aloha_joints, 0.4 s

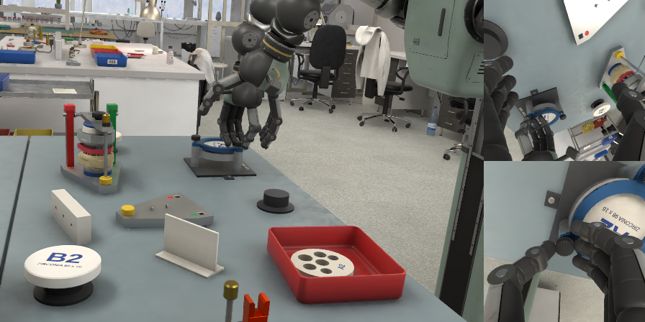R joints 112 0 -129 84 -53 25 -127, 560 4 944, 1 0 -100, 53 -85 0, 19, tips 0 -19 144, 23 16 146, 0 18 147, -23 16 146. L joints 114 53 -115 109 -57 1 -35, 603 232 1035, 37 -22 -91, 93 2 37, 112, tips 0 66 145, 23 -64 147, 0 -64 147, -23 -64 146. Torso joints 761. Base. Camera 737 1217 1241, -15 -95 -27, -99 13 8
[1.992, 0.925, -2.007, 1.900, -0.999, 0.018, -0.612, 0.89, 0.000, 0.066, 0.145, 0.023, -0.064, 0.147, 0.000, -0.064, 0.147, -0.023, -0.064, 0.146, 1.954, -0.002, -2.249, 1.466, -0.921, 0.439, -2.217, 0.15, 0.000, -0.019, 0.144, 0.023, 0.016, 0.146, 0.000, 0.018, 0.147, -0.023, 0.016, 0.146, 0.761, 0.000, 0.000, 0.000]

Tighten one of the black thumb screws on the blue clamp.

[1.992, 0.924, -2.006, 1.902, -1.000, 0.017, -0.610, 0.89, 0.000, 0.066, 0.145, 0.023, -0.064, 0.147, 0.000, -0.065, 0.147, -0.023, -0.064, 0.146, 1.845, 0.057, -2.074, 1.419, -1.122, 0.333, -1.400, 0.01, 0.000, 0.003, 0.135, 0.023, 0.004, 0.142, 0.000, 0.003, 0.142, -0.023, 0.004, 0.142, 0.761, 0.000, 0.000, 0.000]
